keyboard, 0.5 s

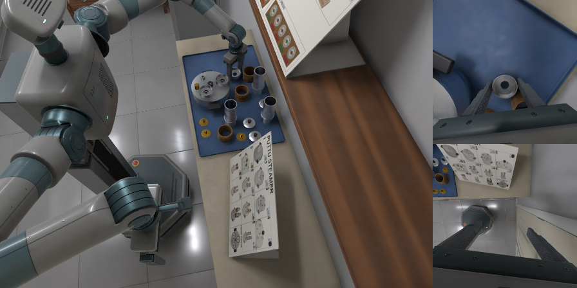R -163 735 142, 0 100 0, 1 0 -100, 128. L 56 1179 1040, 0 100 1, 68 0 74, 72. Base. Camera 1209, -3 88 47, 100 4 0

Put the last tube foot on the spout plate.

L> a7 r32 s4 k1 e1 x21
